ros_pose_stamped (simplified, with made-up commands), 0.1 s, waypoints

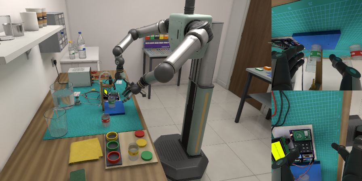R 501 -196 73, 0 0 -100, -100 1 0, 80, tips 0 -49 145, 23 101 131, 0 48 146, -23 102 129. L 489 37 97, 69 -17 -70, 24 97 -1, 69, tips 0 44 145, 23 -42 146, 0 -43 146, -23 -42 146. Base. Camera 613 1211 710, -15 -89 -42, -99 17 1
right_pose: {position: {x: 0.5012, y: -0.1956, z: 0.0734}, orientation: {x: -0.702, y: 0.712, z: 0.000, w: 0.000}}
right_gripper: {position: 0.0799}
right_thumb: {thumb_x: 0.0000, thumb_y: -0.0493, thumb_z: 0.1450}
right_index: {index_x: 0.0230, index_y: 0.1008, index_z: 0.1309}
right_middle: {middle_x: 0.0000, middle_y: 0.0482, middle_z: 0.1463}
right_ring: {ring_x: -0.0230, ring_y: 0.1022, ring_z: 0.1292}
left_pose: {position: {x: 0.4888, y: 0.0371, z: 0.0969}, orientation: {x: 0.109, y: 0.917, z: -0.049, w: 0.381}}
left_gripper: {position: 0.0693}
left_thumb: {thumb_x: 0.0000, thumb_y: 0.0440, thumb_z: 0.1447}
left_index: {index_x: 0.0230, index_y: -0.0425, index_z: 0.1461}
left_middle: {middle_x: 0.0000, middle_y: -0.0430, middle_z: 0.1464}
left_ring: {ring_x: -0.0230, ring_y: -0.0424, ring_z: 0.1464}
base: {forward: 0.0000, left: 0.0000, turn_left: 0.000}

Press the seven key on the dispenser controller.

right_pose: {position: {x: 0.5031, y: -0.1641, z: 0.0716}, orientation: {x: -0.693, y: 0.721, z: -0.001, w: -0.001}}
right_gripper: {position: 0.0797}
right_thumb: {thumb_x: 0.0000, thumb_y: -0.0490, thumb_z: 0.1448}
right_index: {index_x: 0.0230, index_y: 0.1031, index_z: 0.1286}
right_middle: {middle_x: 0.0000, middle_y: 0.0484, middle_z: 0.1463}
right_ring: {ring_x: -0.0230, ring_y: 0.1023, ring_z: 0.1291}
left_pose: {position: {x: 0.4887, y: 0.0370, z: 0.0967}, orientation: {x: 0.109, y: 0.917, z: -0.049, w: 0.382}}
left_gripper: {position: 0.0698}
left_thumb: {thumb_x: 0.0000, thumb_y: 0.0439, thumb_z: 0.1447}
left_index: {index_x: 0.0230, index_y: -0.0428, index_z: 0.1461}
left_middle: {middle_x: 0.0000, middle_y: -0.0434, middle_z: 0.1464}
left_ring: {ring_x: -0.0230, ring_y: -0.0419, ring_z: 0.1464}
base: {forward: -0.0001, left: -0.0002, turn_left: 0.000}
